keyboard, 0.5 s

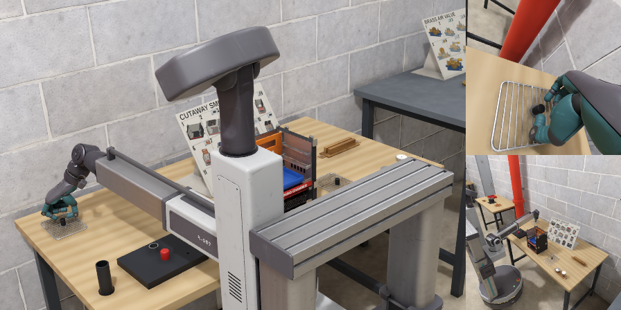R -586 938 1636, 4 100 2, -99 4 -13, 11, tips 17 27 104, 18 69 105, 6 36 86, -9 31 79, -18 32 70. Base. Camera 959, -2 41 91, 100 6 0

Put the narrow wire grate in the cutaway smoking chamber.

> f9 x9 thumb 0 3 0 index 1 -7 -1
